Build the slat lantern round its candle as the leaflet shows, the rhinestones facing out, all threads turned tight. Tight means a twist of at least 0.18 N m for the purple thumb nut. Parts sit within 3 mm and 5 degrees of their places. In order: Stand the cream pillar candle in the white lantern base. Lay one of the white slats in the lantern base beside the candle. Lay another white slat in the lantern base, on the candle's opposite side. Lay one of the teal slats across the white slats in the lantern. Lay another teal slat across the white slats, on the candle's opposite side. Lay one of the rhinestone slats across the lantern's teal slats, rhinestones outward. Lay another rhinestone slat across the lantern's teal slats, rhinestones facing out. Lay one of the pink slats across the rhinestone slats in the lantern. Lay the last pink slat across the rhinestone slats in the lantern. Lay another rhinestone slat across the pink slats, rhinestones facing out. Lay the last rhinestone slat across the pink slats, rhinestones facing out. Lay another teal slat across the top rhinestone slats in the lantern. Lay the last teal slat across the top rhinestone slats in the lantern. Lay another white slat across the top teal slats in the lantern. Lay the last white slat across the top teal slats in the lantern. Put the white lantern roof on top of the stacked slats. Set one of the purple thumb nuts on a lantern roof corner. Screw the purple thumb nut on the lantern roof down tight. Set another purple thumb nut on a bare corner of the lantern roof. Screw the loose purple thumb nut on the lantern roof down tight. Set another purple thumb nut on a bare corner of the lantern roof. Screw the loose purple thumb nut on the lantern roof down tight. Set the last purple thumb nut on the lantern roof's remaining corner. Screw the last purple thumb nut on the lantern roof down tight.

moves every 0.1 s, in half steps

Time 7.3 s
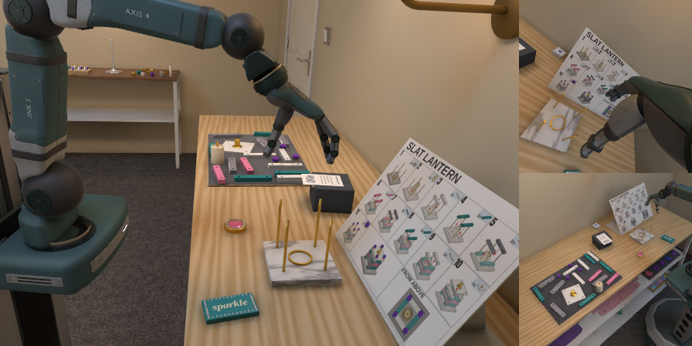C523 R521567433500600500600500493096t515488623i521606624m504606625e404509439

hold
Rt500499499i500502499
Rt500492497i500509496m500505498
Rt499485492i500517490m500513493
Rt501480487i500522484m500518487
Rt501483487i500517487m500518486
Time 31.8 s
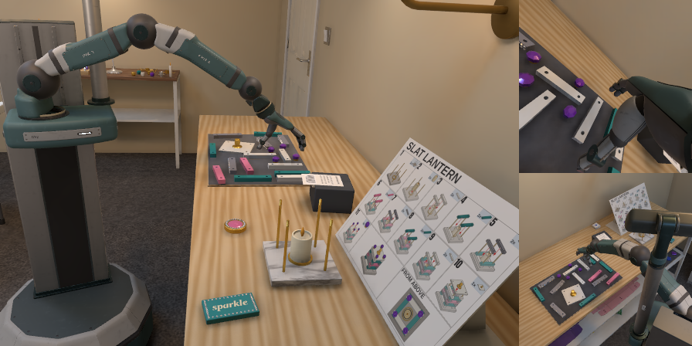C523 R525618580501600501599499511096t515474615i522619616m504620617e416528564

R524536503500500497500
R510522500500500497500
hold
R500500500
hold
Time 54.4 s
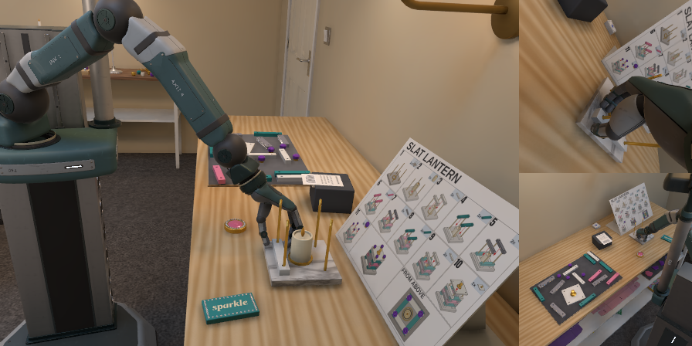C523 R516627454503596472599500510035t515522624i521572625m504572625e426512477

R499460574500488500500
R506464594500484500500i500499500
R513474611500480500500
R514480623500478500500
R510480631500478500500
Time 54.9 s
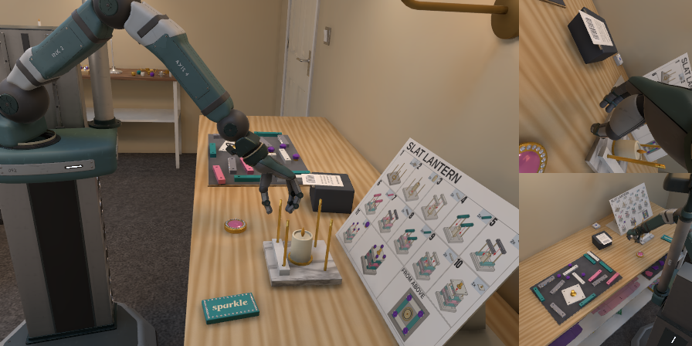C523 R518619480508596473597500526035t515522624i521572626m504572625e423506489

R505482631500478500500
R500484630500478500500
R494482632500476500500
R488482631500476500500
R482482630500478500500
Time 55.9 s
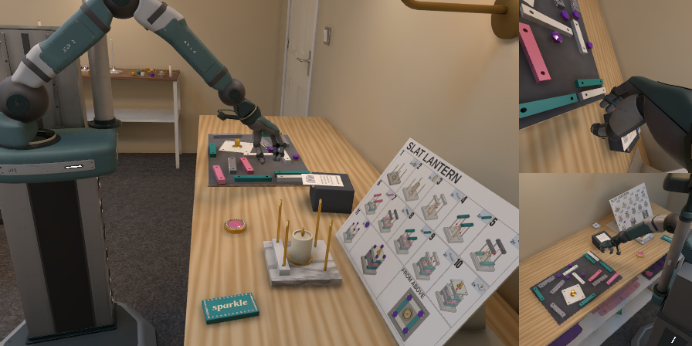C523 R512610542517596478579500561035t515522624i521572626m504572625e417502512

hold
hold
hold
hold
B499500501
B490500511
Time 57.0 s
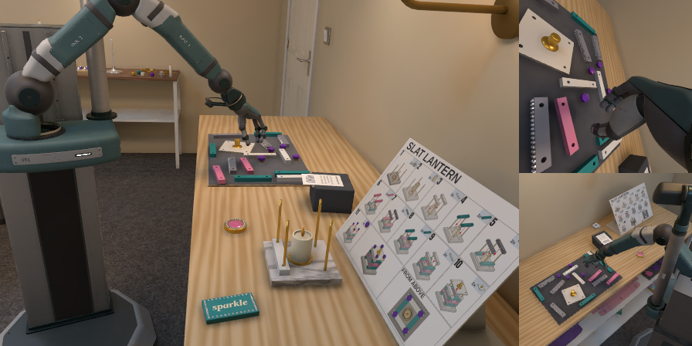C523 R498610584520596481569500573035t515522624i521572626m504572625e409502539

hold
R504500492
hold
hold
hold
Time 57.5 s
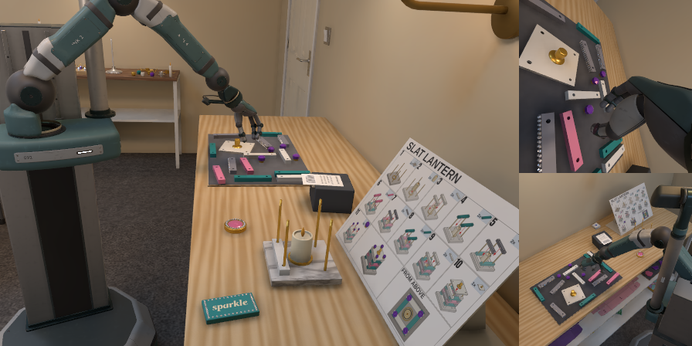C523 R496610588520596481568500574035t515522624i521572626m504572625e408502543

R499500498
hold
hold
hold
hold
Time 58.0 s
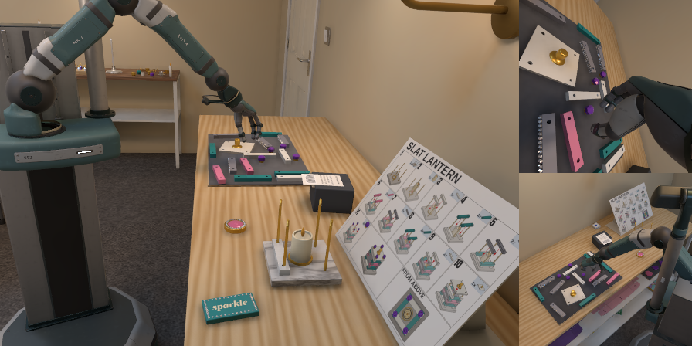C523 R496610588520596481568500574035t515522624i521572626m504572625e408502543

R510480507504506502500
R527466517511514505500
R556486534523530511500
R582516550533546518500
R596536559537552521500
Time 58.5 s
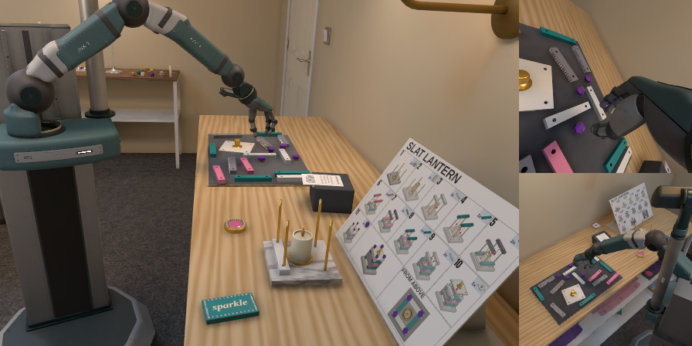C523 R509609597507600496585496553035t515522624i521572626m504572625e413510545

R595542560538554519500
R582540552536548516500
R570538543531540512500
R551538530522528507500
R530538518513518505500
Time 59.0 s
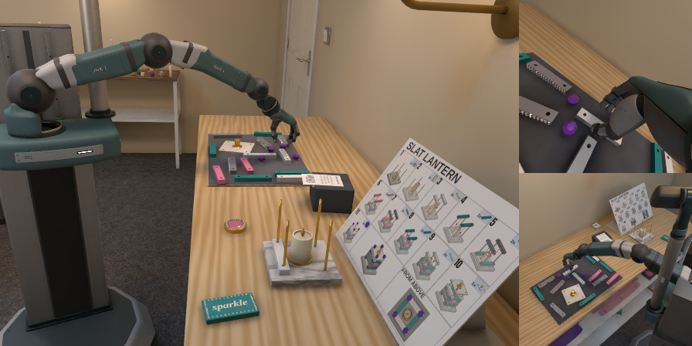C523 R527619610497598522598499519035t515522624i521572626m504572625e426537552

R513524508
hold
hold
hold
hold
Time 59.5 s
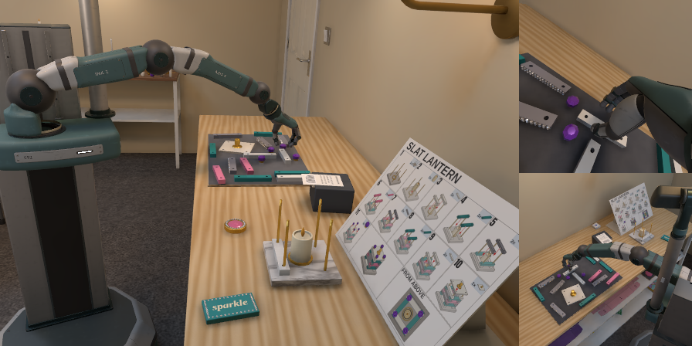C523 R528621611497597523599500517035t515522624i521572626m504572625e428542552

R500522500
R500542500502500499500
R500546500
R500534500
R500518500
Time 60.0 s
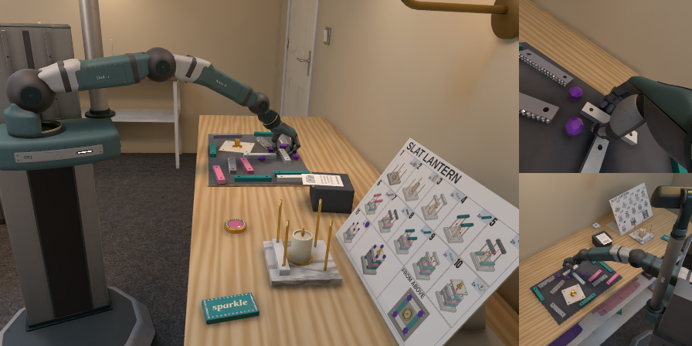C523 R528630611497597524599499516035t515522624i521572626m504572625e429547553

hold
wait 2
Rt500505500i500493499m500495500
hold
Rt500505500i500494500m500495500
Rt500504500i500496500m500495500
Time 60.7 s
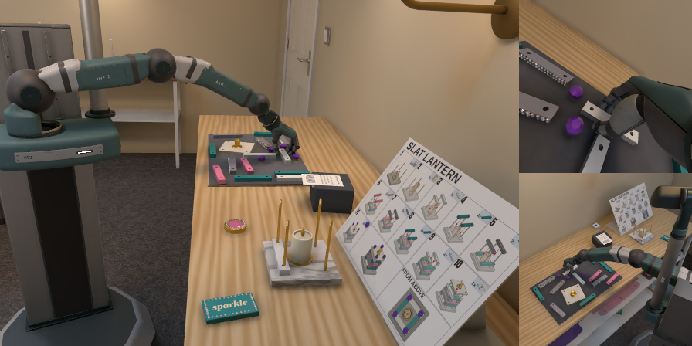C523 R528630611497597524599499516024t515527624i521565625m504567625e429548553

Rt500504500i500496500m500495500
Rt500504500i500494500m500495500
Rt500499500i500499500m500495500
Rt500504499i500498499m500499500
Rt501512497i499494498m500498499
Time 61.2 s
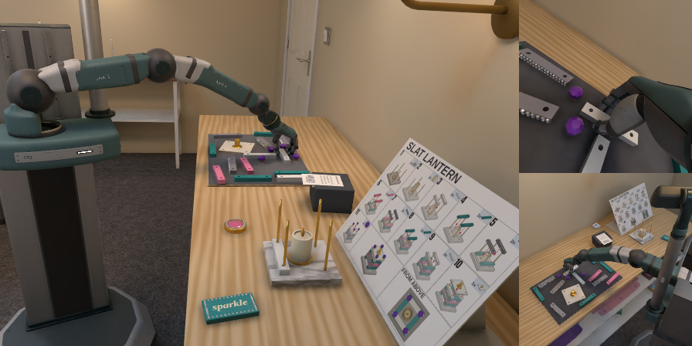C523 R528630611497597524599499516019t515528625i521562625m504562626e429548553

Rt502519495i499490497m500497498
Rt501519494i499489496m500496498
Rt501519494i500487496m500494498
hold
hold
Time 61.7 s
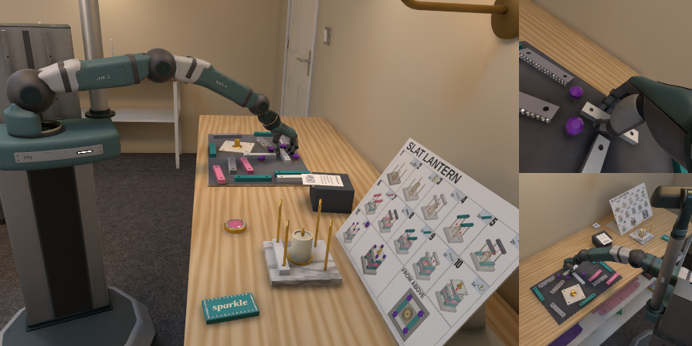C523 R528630611497597524599499516017t515530624i522561626m504562625e429548553

R498478487500502500500m500493497
R495456469500504500500
R487460433502508499500
R481480401499512498500
R475492378499514498500
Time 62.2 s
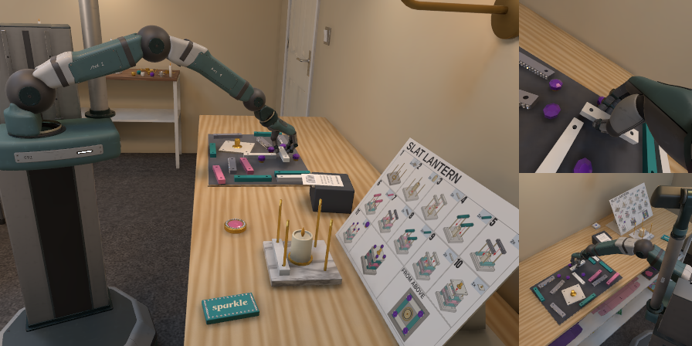C523 R526623594500597524600497509017t515530624i522561626m504562625e427532547

R469498370499516498500
R461502366499516498500
R455504368499516498500
R449504369499518498500
R446502372499518498500
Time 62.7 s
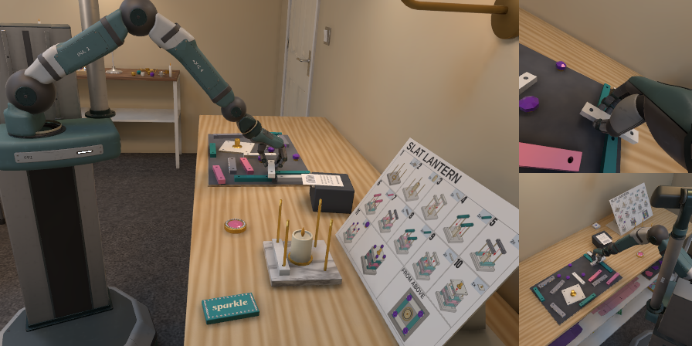C523 R514624559507597524600495493017t515530624i522561626m504562625e422514532

R439502374499518498500
R433502378499518498500
R428504382499518498500
R424504387499518498500
R426506400499518498500
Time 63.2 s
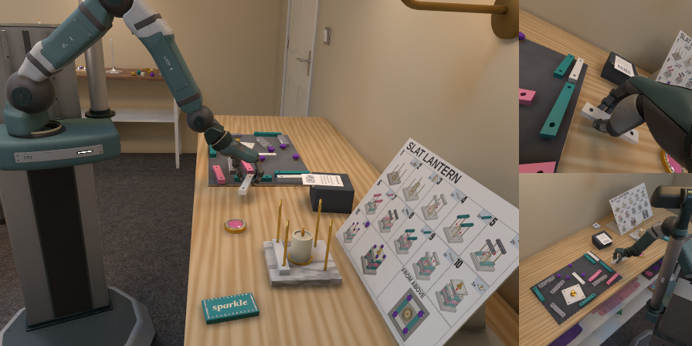C523 R495624528514597522597492477016t515530624i522561626m504562625e414502519

R431510414498516501500
R442518433498512501500
R457526450497510500500
R476532470
R491532487
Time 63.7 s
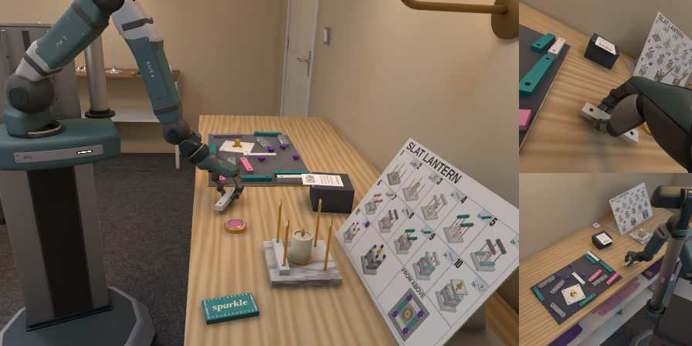C523 R484630515516597520594491468017t515530624i522561626m504562625e413501512

R499520496
Rt503518494
R500500500
hold
Rt502514496i499490497m500495498
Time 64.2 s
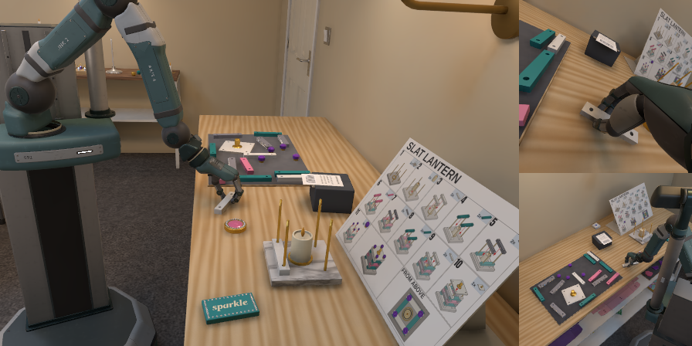C523 R484632515516597520594491468017t516530624i522561626m504562625e415503512

Rt500505499i499497499m500498499
Rt500499500i500501500m500501500
Rt500497500i500503500m500503500
Rt500495500i501505500m500505500
Rt500490500i500512500m500510500
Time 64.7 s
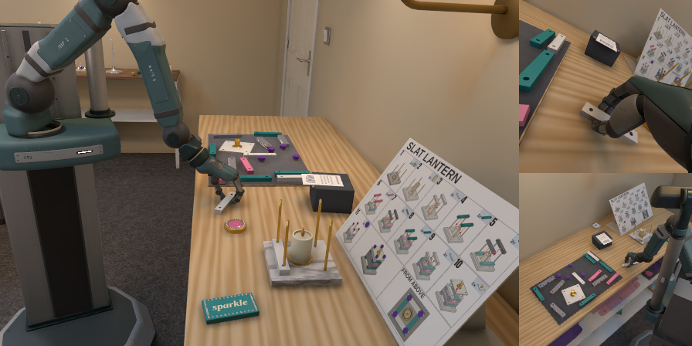C523 R484632515516597520594491468025t516525624i522566626m504566625e415503512

Rt500494500i500509500m500508500
hold
Ri499500500
hold
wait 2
R504474492500502500500t500501500i500499500m500499500
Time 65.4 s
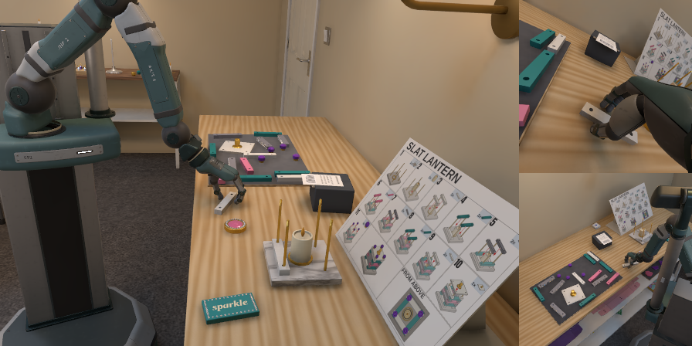C523 R484632515515597520594491468037t516520624i521572626m504573625e415503512

R513450481500504500500
R527444456500510500500
R544452427500516500500
R559456407500518500500
R565458398500518500500
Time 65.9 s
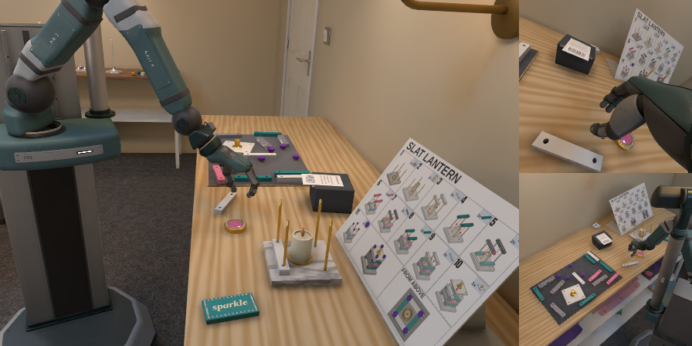C523 R495618498518597518590491457035t516521624i521572626m504572625e409498507

R560462398500518500500
R556466403500516500500
R550470415499512498500
R539474431499510498500
R521486458
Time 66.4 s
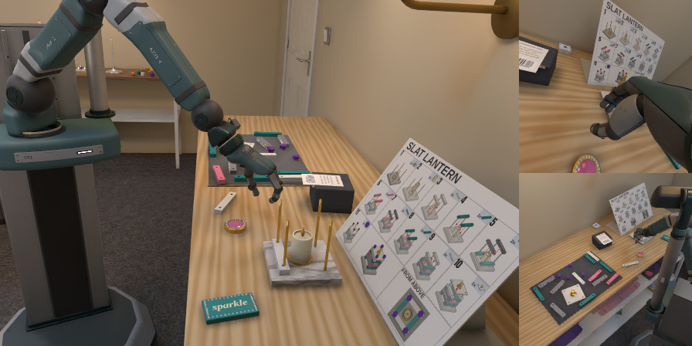C523 R509610476520597516584492447035t516521624i521572626m504572625e411501499

hold
R499498496
hold
hold
hold
B497500496
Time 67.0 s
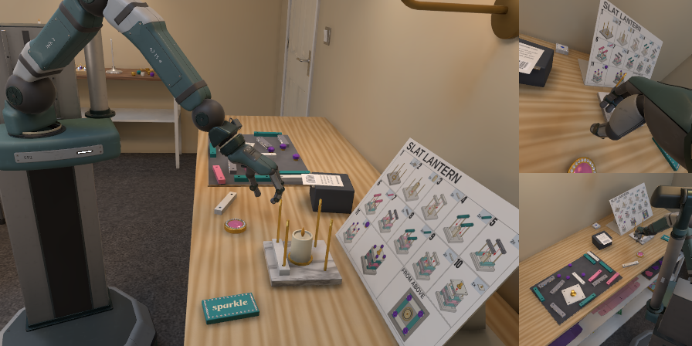C523 R509610475520597516584491446035t516521624i521572626m504572625e411501498

B489500486
B477501470
R497498500 B465502453
B454503439
R497500500500500500500 B447504431
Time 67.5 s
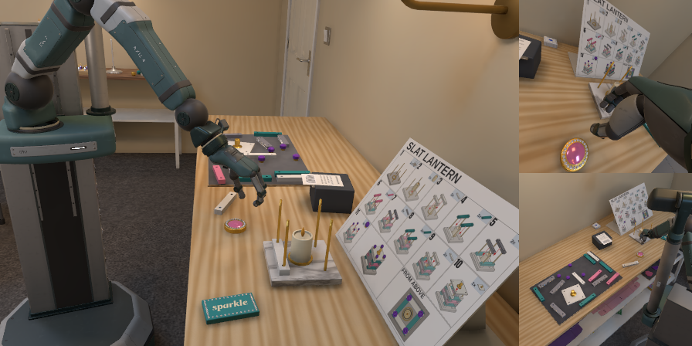C523 R496610470522597513578491437035t516521624i521572626m504572625e401501504

B442505425
B440505423
B441505425
B444505430
R500500497 B450504438
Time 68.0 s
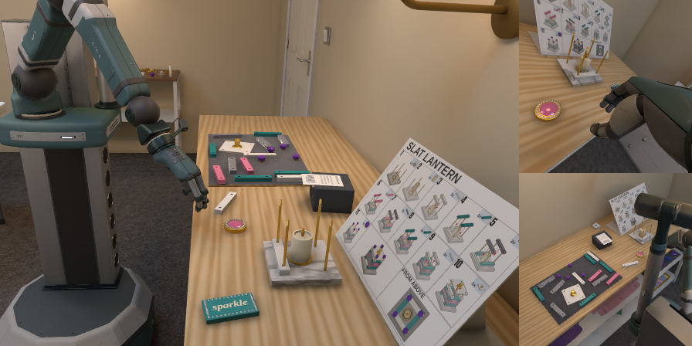C523 R464610462524597507558491419035t516521624i521572626m504572625e382501520

B458504450
B469503463
R502502499 B480502479
B491502495
R503500500 B492502504
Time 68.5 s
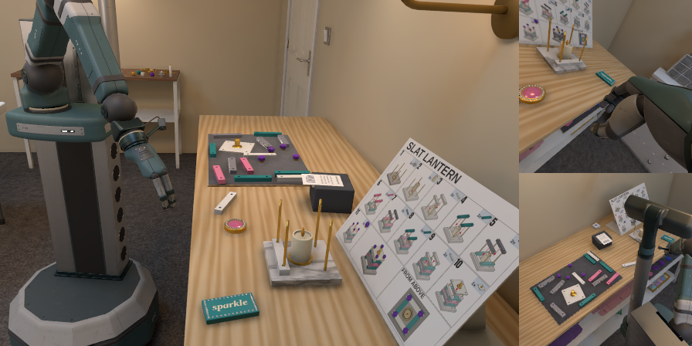C523 R450610462525597504547491412035t516521624i521572626m504572625e376501529

R500500500 B483502508
B470501513
B458501520
B449500524
R500500500 B442500527
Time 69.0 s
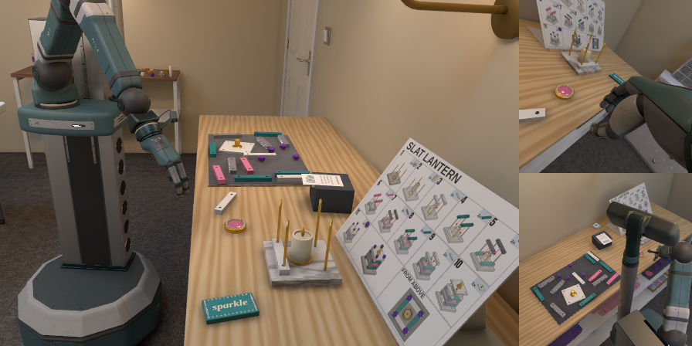C523 R456610484525597505551492414035t516521624i521572626m504572625e379501548

B437499530
B435499531
B436498530
B439498529
B444498526
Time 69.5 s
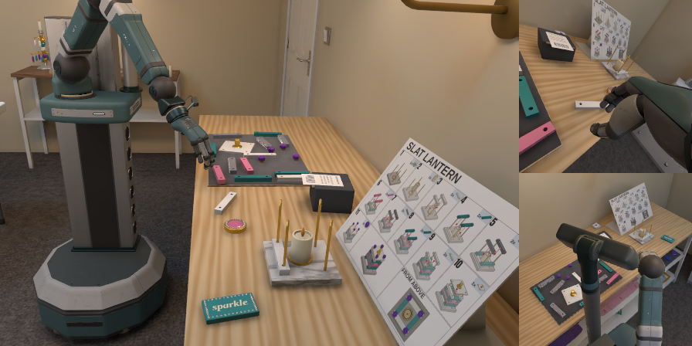C523 R465610530524597507558491419035t516521624i521572626m504572625e383501587

B453498521
R499500498 B463499517
B474499512
B485499508
R500500497
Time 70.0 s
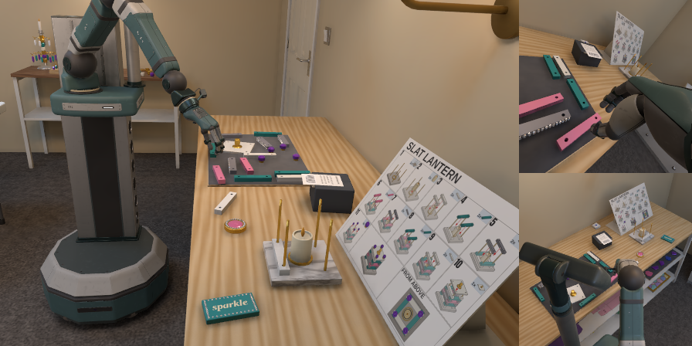C523 R469610556524597508563491423035t516521624i521572626m504572625e384501608

hold
hold
R500500503
hold
hold
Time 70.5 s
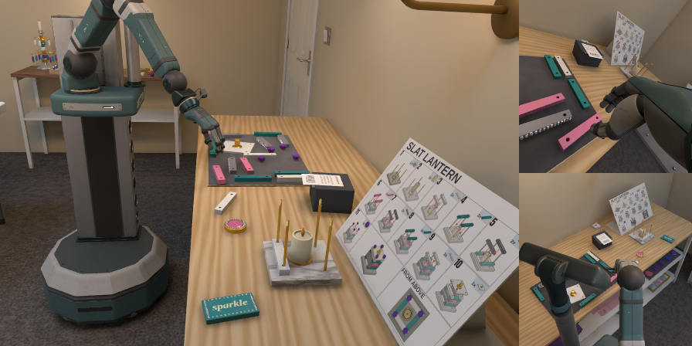C523 R469610555524597508563491423035t516521624i521572626m504572625e384501607

hold
hold
hold
R505480489495496503500 B500500500
R514468475491488509500
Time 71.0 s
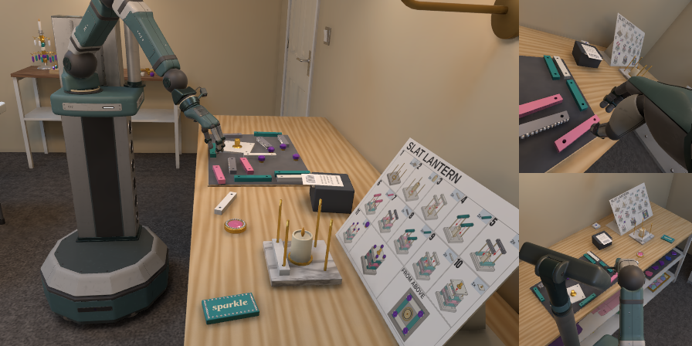C523 R470607553522597507565491424035t516521624i521572626m504572625e383501607

R529488447481476518500
R545522421470462526500
R553544408466456529500
R549548411468456530500
R542544421470458526500
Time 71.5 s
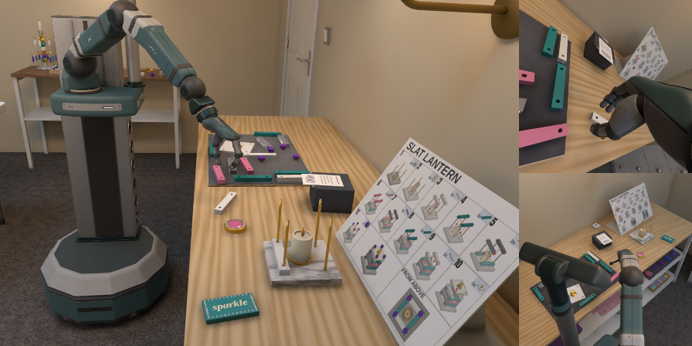C523 R481614532498599484589494454035t516521624i521572626m504572625e392517598

R536542433473464521500
R525542453483476514500
R515538472490486507500
R506524488494494502500
hold
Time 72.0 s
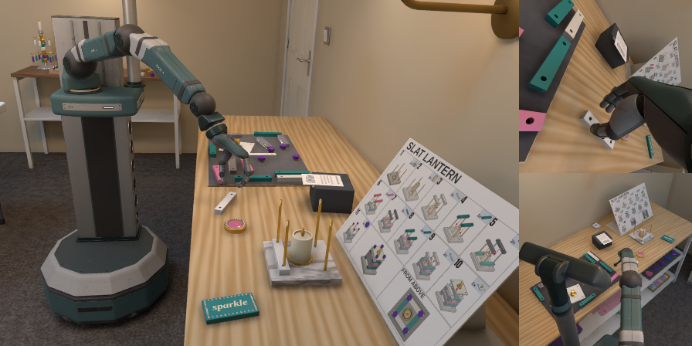C523 R486623522492596472595499470035t516521624i521572626m504572625e398535592

hold
R500498500500500500500
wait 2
R497522500
R499544498
R499548498
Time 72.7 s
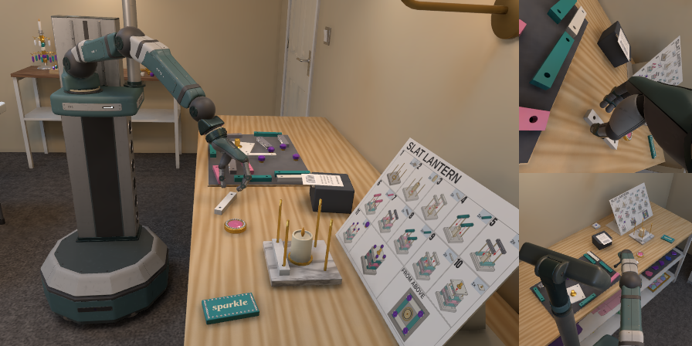C523 R485628522492596472595499470035t516521624i521572626m504572625e399538591

R500536500
R500520500
R500506500
hold
Ri500501500
Rt500505500i500494500m500495500
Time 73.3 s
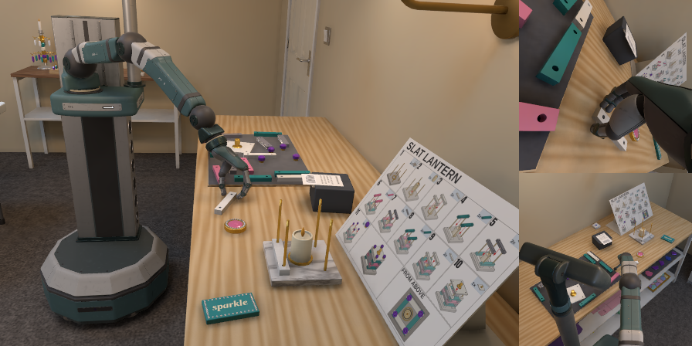C523 R486632522492596472595499470035t516521624i521571626m504572625e400541591

hold
R498500501t499505500i500493500m500495500
Rt499504500i500493499m500495500
R499500498t500504500i500493500m500495500
Rt500504500i500494500m500495500
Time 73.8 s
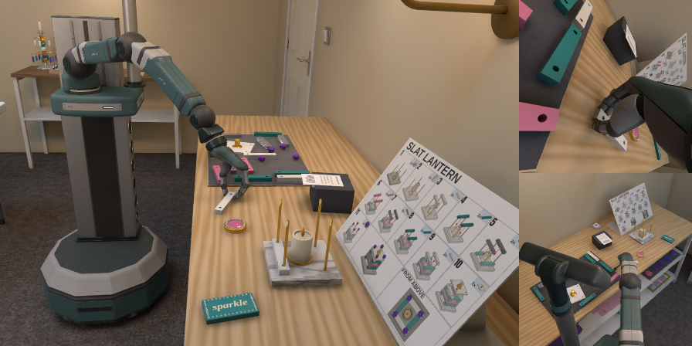C523 R486632522492596472595499470020t515528625i521562626m504564625e400541591

Rt500499500i501500500m500495500
Rt500501500i500498499m500499500
Rt501509498i500493498m500499499
Rt502517496i499489497m500497498
Rt502521493i499486495m500495497
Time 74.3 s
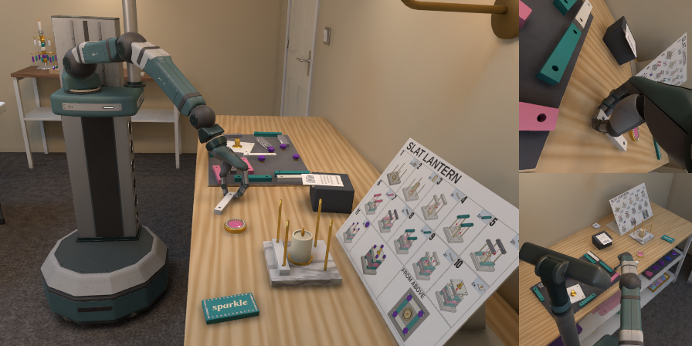C523 R486632522492596472595499470017t515529625i521561626m504562625e399541591

hold
Rt502519494i499486495m500494498
hold
R498496501
R492472506
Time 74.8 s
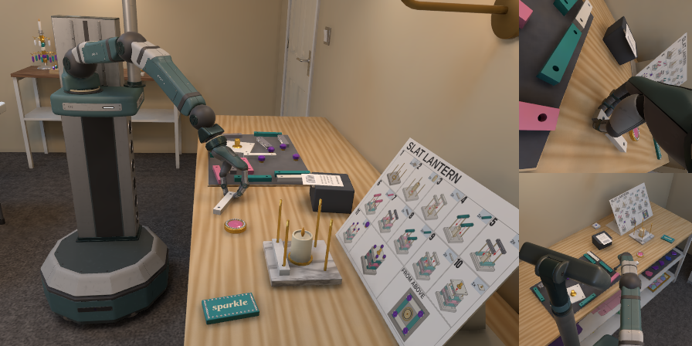C523 R485632522492596472595499470017t515529624i520560626m504561625e399540591

R482448513
R459436532
R436438551
R422442563
R419448565
